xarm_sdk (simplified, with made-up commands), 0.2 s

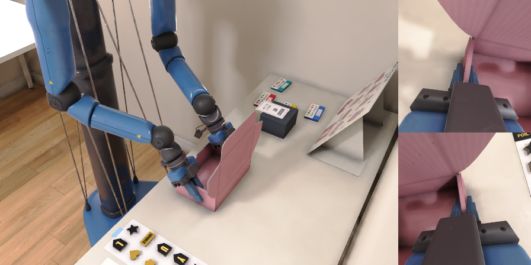R 461 -130 39, 62 1 -78, 1 -100 -1, 13. L 459 95 27, 60 1 -80, 1 -100 0, 14. Base. Camera 894 -769 937, -44 64 -64, 83 56 0
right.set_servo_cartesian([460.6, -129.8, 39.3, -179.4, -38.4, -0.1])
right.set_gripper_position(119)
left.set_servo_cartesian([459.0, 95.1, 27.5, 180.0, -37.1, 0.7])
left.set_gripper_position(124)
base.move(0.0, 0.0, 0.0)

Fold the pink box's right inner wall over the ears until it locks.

right.set_servo_cartesian([461.6, -131.5, 28.6, -181.7, -37.9, 1.4])
right.set_gripper_position(93)
left.set_servo_cartesian([460.8, 93.4, 24.1, 181.9, -38.0, -1.0])
left.set_gripper_position(100)
base.move(0.0, 0.1, 0.0)
